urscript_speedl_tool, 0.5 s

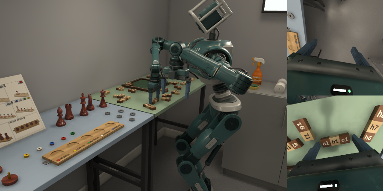R 79 549 1612, 0 100 1, -46 1 -89, 103. L 152 360 1145, 0 100 -1, 83 0 -55, 110. Base. Camera 1373, 1 31 95, 100 -2 0

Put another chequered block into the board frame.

speedl(in_tool([0.000, 0.000, 0.000, 0.00, 0.00, 0.00]), a=5) # right
rq_move(76) # right
speedl(in_tool([0.000, 0.000, 0.000, 0.00, 0.00, 0.00]), a=5) # left
rq_move(0) # left
set_base([0.000, 0.000, 0.000])
